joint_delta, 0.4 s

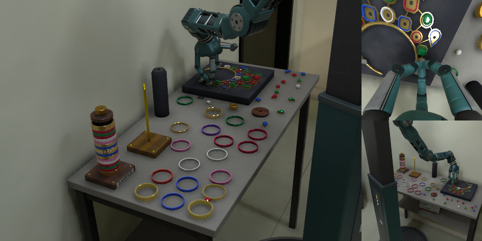R joints 2 29 55 -41 -79 -93, 539 -89 58, 1 -1 -100, -12 99 -1, 0, tips 0 -8 153, 7 4 153, -8 4 153. Torso joints 777. Base. Camera -602 914 739, 69 -53 -49, -62 -78 -5

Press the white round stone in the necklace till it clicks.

R500516422493543538500t500507497i489494494m509495495 T499 B500500500
